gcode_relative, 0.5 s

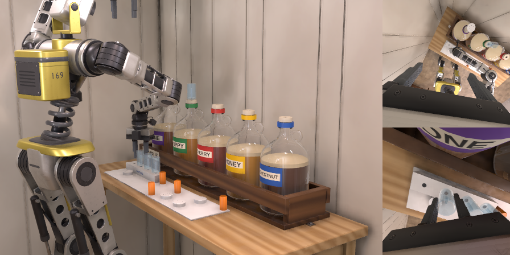R 410 32 83, 0 0 -100, 30 -96 0, 37. L 427 123 671, 0 0 -100, 0 -100 0, 110. Base. Camera -1051 -1481 589, 75 63 -18, 64 -77 -1

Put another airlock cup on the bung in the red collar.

T1 G91 G1 X1.5 Y-15.8 Z89.3 A-0.2 B0.2 C-0.7 S27.7
